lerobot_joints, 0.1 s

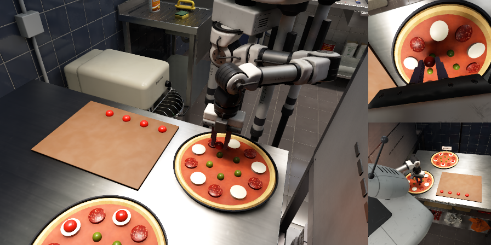R joints -104 100 79 120 76 94 133, 540 276 63, 0 0 -100, -49 87 0, 28. Torso joints 600. Base. Camera 1020 640 614, -52 -58 -63, -76 64 4
{"j1.pos": -104.2, "j2.pos": 100.1, "j3.pos": 78.8, "j4.pos": 120.2, "j5.pos": 75.8, "j6.pos": 94.2, "j7.pos": 133.1, "grip.pos": 25, "t1.pos": 600.3, "forward.pos": 0.0, "left.pos": 0.0, "turn_left.pos": 0.0}

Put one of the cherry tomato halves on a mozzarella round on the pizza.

{"j1.pos": -109.1, "j2.pos": 99.3, "j3.pos": 79.2, "j4.pos": 116.1, "j5.pos": 77.3, "j6.pos": 95.3, "j7.pos": 142.2, "grip.pos": 22, "t1.pos": 598.9, "forward.pos": -0.1, "left.pos": 0.0, "turn_left.pos": 0.0}
